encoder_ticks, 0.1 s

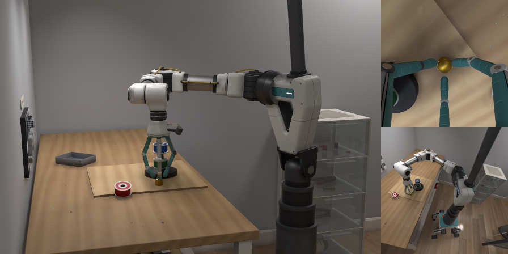R joints 101 46 -95 100 -88 88 -129, 530 -151 42, 0 0 -100, 100 6 0, 31, tips 0 -22 199, 19 11 200, -19 11 199. Torso joints 263. Base. Camera 1322 1380 538, -51 -84 -18, -86 52 -1
3193,2567,969,3186,1049,3046,575,31,0,-22,199,19,11,200,-19,11,199,263,0,0,2048

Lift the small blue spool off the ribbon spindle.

3248,2566,988,3179,1096,3096,587,52,0,-35,199,30,17,200,-30,17,199,262,0,0,2048
